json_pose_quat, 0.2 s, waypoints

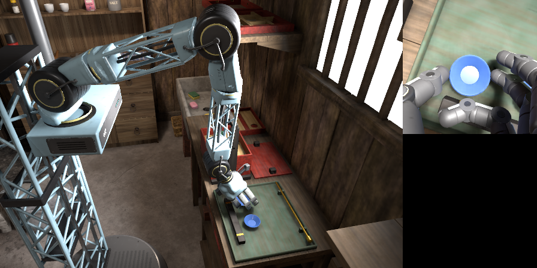R 651 8 39, 42 19 -89, 43 -90 1, 62, tips 0 -43 176, 30 47 178, 0 42 178, -30 -25 126. Base. Camera 449 -827 937, 4 83 -56, 100 -5 -1
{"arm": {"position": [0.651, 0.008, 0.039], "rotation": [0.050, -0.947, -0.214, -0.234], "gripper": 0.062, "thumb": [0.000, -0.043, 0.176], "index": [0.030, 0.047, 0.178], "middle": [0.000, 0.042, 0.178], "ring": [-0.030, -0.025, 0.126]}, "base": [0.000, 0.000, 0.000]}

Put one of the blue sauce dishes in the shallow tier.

{"arm": {"position": [0.651, 0.007, 0.039], "gripper": 0.045, "thumb": [0.000, -0.041, 0.176], "middle": [0.000, 0.039, 0.177], "ring": [-0.030, -0.025, 0.127]}}
